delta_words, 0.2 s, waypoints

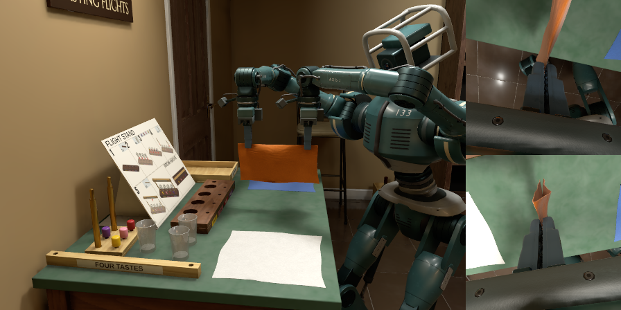R 43 271 1209, 1 100 0, 18 0 98, 2. L 224 272 1172, 0 100 1, 17 -1 99, 2. Base. Camera 488, -1 25 97, 100 3 0

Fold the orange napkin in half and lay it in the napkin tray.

R up 20 close 1 L up 20 close 2 B500500500
